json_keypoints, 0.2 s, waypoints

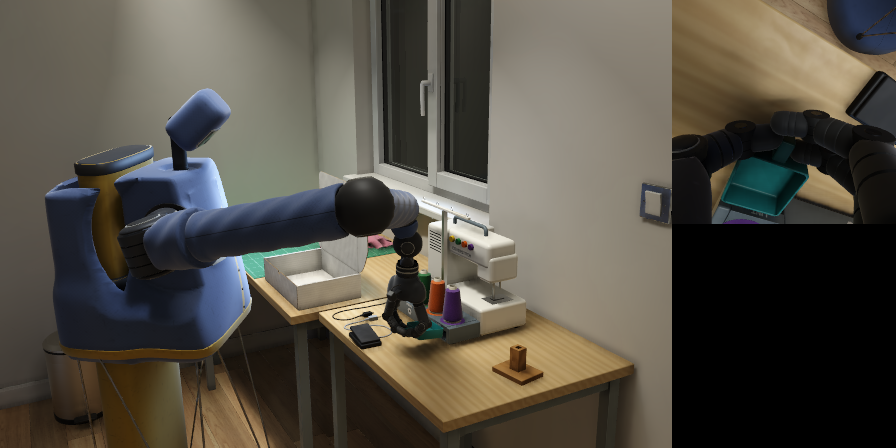R 633 65 59, -3 5 -100, -87 50 5, 0, tips 0 -12 160, 15 -2 156, -15 16 162. Camera 834 -1647 858, -21 94 -27, 98 21 -4
{"arm": {"points": [637.2, 59.0, 179.0, 642.0, 60.3, 58.6, 624.6, 70.2, 59.7], "thumb": [0.0, -12.2, 159.6], "index": [15.2, -2.0, 156.1], "middle": [-15.2, 16.3, 162.1]}}

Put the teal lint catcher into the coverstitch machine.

{"arm": {"points": [625.4, 83.5, 161.6, 628.6, 83.9, 41.2, 612.6, 95.8, 42.5], "thumb": [0.0, 9.2, 143.8], "index": [15.2, -11.0, 149.3], "middle": [-15.2, -11.7, 145.2]}}
